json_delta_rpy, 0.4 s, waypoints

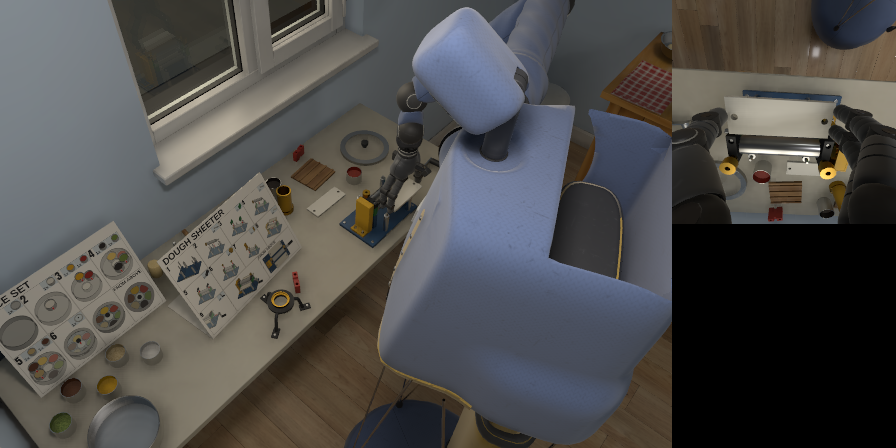R 297 -580 154, 0 -1 -100, 37 93 -1, 139, tips 0 -86 176, 15 75 178, -15 75 178. Base. Camera 46 692 1523, 23 -60 -77, -94 -35 0

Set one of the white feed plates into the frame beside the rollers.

{"arm": {"position": {"x": 6.2, "y": -1.3, "z": -32.4}, "rotation": {"roll": -0.1, "pitch": -0.3, "yaw": -0.2}, "grip": 0.81, "thumb": {"thumb_x": 0.0, "thumb_y": 8.4, "thumb_z": 2.3}, "index": {"index_x": 0.0, "index_y": -6.3, "index_z": 0.9}, "middle": {"middle_x": 0.0, "middle_y": -6.0, "middle_z": 1.1}}}
